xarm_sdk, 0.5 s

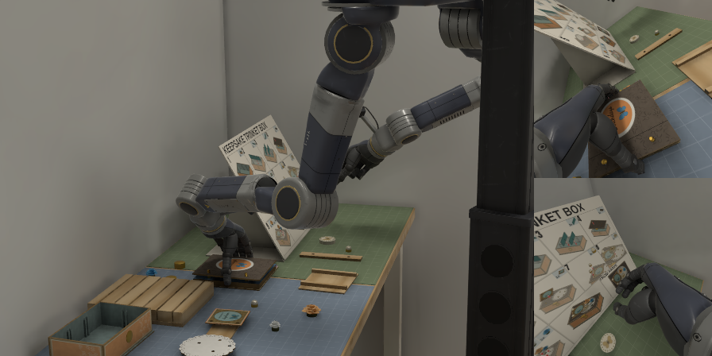R 467 -300 140, 48 43 -76, 65 -76 -1, 15, tips 16 32 124, 24 62 125, 7 62 125, -10 40 66, -21 39 60. L 471 82 18, -11 -8 -99, -36 93 -4, 96, tips 15 25 116, 21 -119 117, 4 -118 119, -12 -119 115, -28 -109 99. Base. Camera -708 1488 678, 60 -77 -24, -79 -61 -2
right.set_servo_cartesian([467.2, -299.7, 139.9, -179.4, -40.1, 40.3])
right.set_gripper_position(133)
right.move_thumb(15.6, 31.9, 123.8)
right.move_index(23.9, 62.2, 125.1)
right.move_middle(6.6, 61.7, 124.9)
right.move_ring(-9.7, 40.4, 66.1)
right.move_little(-21.1, 38.7, 59.9)
left.set_servo_cartesian([470.6, 82.0, 17.9, -177.7, -7.4, -159.0])
left.set_gripper_position(850)
left.move_thumb(15.4, 24.5, 116.5)
left.move_index(20.9, -118.8, 116.7)
left.move_middle(3.9, -117.9, 118.7)
left.move_ring(-12.1, -118.8, 114.5)
left.move_little(-28.2, -109.0, 98.9)
base.move(0.0, 0.0, 0.0)

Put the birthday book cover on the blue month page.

right.set_gripper_position(135)
right.move_thumb(15.5, 31.7, 123.9)
right.move_index(23.6, 62.5, 125.1)
right.move_middle(6.6, 62.3, 124.8)
right.move_ring(-9.7, 40.5, 66.1)
right.move_little(-20.8, 38.6, 59.9)
left.set_servo_cartesian([470.0, 81.9, 14.8, -177.7, -7.4, -159.0])
left.move_thumb(13.0, 21.4, 117.5)
left.move_index(21.1, -107.9, 120.7)
left.move_middle(4.6, -110.7, 120.4)
left.move_ring(-11.9, -114.7, 116.3)
left.move_little(-28.3, -109.4, 98.9)
